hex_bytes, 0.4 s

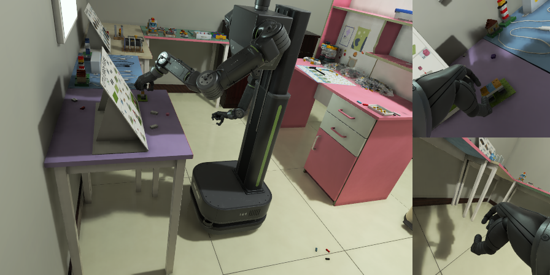R 171 861 1645, -47 88 -3, -65 -32 69, 16, tips 13 19 90, 14 59 92, 5 37 62, -8 34 55, -18 32 50. L -236 554 1299, -6 99 13, 97 3 23, 16, tips 15 -19 90, 14 -59 91, 6 -37 58, -9 -34 52, -18 -33 47. Base. Camera 1361, 7 51 86, 99 -13 0

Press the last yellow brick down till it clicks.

800800800800800800CA68008008008008008008008008008008008008008008007DE8598B97EB8047FDCD880080080080080080080080581E80180080E7F77FD80E800800800
